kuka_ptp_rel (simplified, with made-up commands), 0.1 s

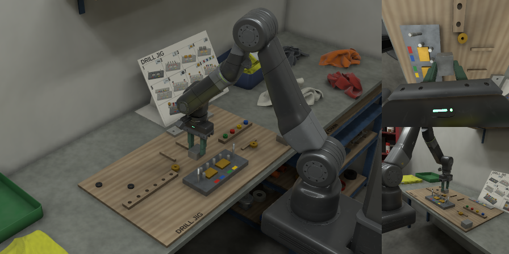R joints -13 40 96 0 44 -81, 515 41 106, 1 0 -100, 100 8 1, 40. Torso joints 481. Base. Camera -458 1136 1163, 56 -62 -55, -74 -68 0

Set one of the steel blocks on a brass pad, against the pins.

PTP_REL {A1 -1.11, A2 -1.41, A3 3.35, A4 -0.29, A5 -2.08, A6 2.59}
GRIP(29.7)
